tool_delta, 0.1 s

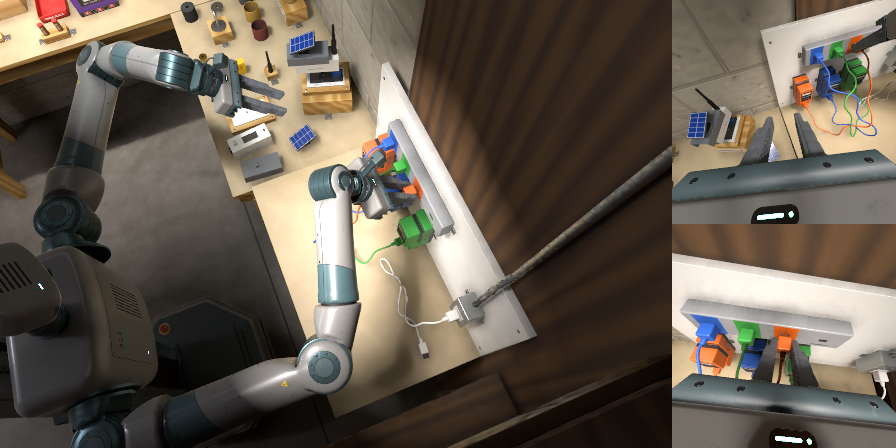R 133 1004 463, 66 71 26, 36 0 -93, 24. L -172 960 687, 76 64 13, 16 0 -99, 39. Base. Camera 1278, -3 93 36, 100 3 0

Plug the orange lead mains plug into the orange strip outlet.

R509500507500502500476 L500500501500500500500 B500500500
